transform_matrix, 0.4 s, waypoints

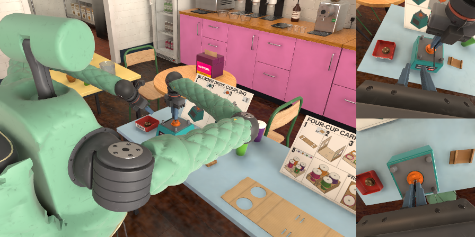R 772 212 176, 0 0 -100, -13 -99 0, 5. L 659 289 234, 62 -5 -78, -13 -99 -3, 27. Base. Camera -211 -656 946, 65 56 -51, 65 -76 -1
right matrix: 0.991 -0.130 0.000 0.772 -0.130 -0.991 0.005 0.212 0.000 -0.005 -1.000 0.176; gripper: 0.005
left matrix: 0.773 -0.125 0.622 0.659 -0.117 -0.992 -0.054 0.289 0.624 -0.031 -0.781 0.234; gripper: 0.027
base: 0.000 0.000 0.000

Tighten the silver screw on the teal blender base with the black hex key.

right matrix: 0.990 -0.140 -0.001 0.772 -0.140 -0.990 0.000 0.212 -0.001 0.000 -1.000 0.174; gripper: 0.000
left matrix: 0.740 -0.132 0.659 0.674 -0.099 -0.991 -0.088 0.229 0.665 0.000 -0.747 0.204
